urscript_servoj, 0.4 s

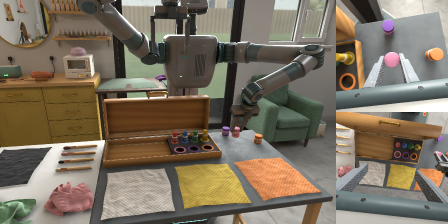R joints 136 41 -93 118 -47 98 -101, 405 -179 511, 0 0 -100, 0 100 0, 128. L joints 95 40 -119 123 -75 70 -105, 376 187 97, -42 -1 -91, -1 100 0, 39. Torso joints 745. Base. Camera 1376 -341 600, -92 15 -36, 16 99 1
servoj([2.3700, 0.7211, -1.6276, 2.0569, -0.8187, 1.7023, -1.7715]) # right
rq_move(0) # right
servoj([1.6602, 0.6914, -2.0797, 2.1431, -1.3127, 1.2241, -1.8250]) # left
rq_move(178) # left
set_torso([0.745])
set_base([0.000, 0.000, 0.0000])

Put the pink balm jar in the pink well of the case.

servoj([1.6611, 0.6831, -2.0744, 2.1363, -1.3050, 1.2269, -1.8243]) # left
rq_move(194) # left
set_base([0.000, 0.000, 0.0001])
